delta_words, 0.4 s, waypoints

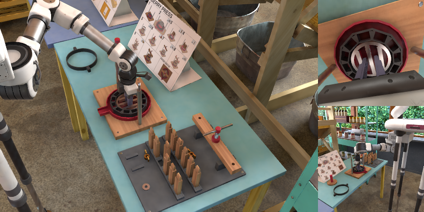R -101 1102 1064, -2 100 0, 43 0 -91, 21. Base. Camera 1135, 2 73 69, 100 -3 0

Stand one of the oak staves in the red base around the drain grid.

R up 10 tipright 1 close 4 B499500500
